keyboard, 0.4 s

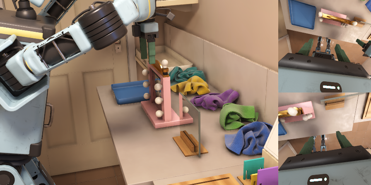R 12 282 1139, 0 100 -2, 29 -2 -96, 74. L -42 133 1397, 0 100 0, 20 0 -98, 73. Base. Camera 586, -2 33 94, 100 6 0

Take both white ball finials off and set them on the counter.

R> d45 f2 w77 q1 x32 L> d59 f67 w45 e1 x31
